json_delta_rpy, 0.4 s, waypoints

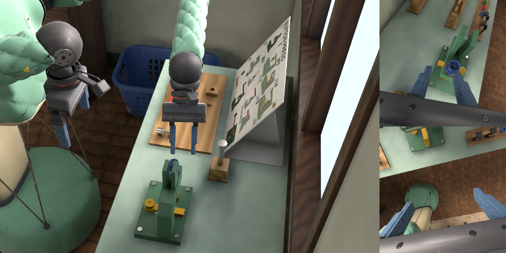R 504 -465 371, 0 0 -100, 0 -100 0, 110. L 725 -344 197, 11 -64 -76, -99 -17 0, 41. Base. Camera 869 -1140 1122, -11 69 -72, 98 19 3

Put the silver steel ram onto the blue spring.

{"right": {"position": {"x": 0.4, "y": 0.0, "z": -0.1}, "rotation": {"roll": -0.1, "pitch": 0.0, "yaw": 0.0}}, "left": {"position": {"x": 92.0, "y": 102.8, "z": -13.6}, "rotation": {"roll": 5.9, "pitch": 1.2, "yaw": 0.1}}, "base": {"forward": 0.0, "left": -0.1, "turn_left": 0.0}}
